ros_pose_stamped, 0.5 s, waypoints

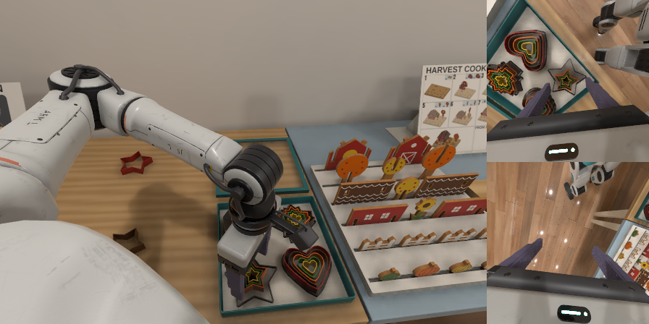R 300 -370 324, 0 0 -100, 56 83 0, 128. L 318 191 58, 1 0 -100, -98 -19 -1, 89. Base. Head 40 40. Camera 135 55 527, 58 49 -64, 65 -76 0
right_pose: {position: {x: 0.3004, y: -0.3696, z: 0.3235}, orientation: {x: 0.295, y: 0.956, z: 0.000, w: 0.001}}
right_gripper: {position: 0.1280}
left_pose: {position: {x: 0.3176, y: 0.1907, z: 0.0581}, orientation: {x: -0.770, y: 0.638, z: -0.002, w: 0.003}}
left_gripper: {position: 0.0892}
base: {forward: 0.0000, left: 0.0000, turn_left: 0.000}
head: {pan: 0.701, tilt: 0.699}

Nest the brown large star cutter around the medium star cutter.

right_pose: {position: {x: 0.3003, y: -0.3695, z: 0.3236}, orientation: {x: 0.295, y: 0.956, z: 0.000, w: 0.001}}
left_pose: {position: {x: 0.2756, y: 0.2878, z: 0.0779}, orientation: {x: -0.794, y: 0.608, z: 0.001, w: -0.001}}
head: {pan: 0.700, tilt: 0.699}
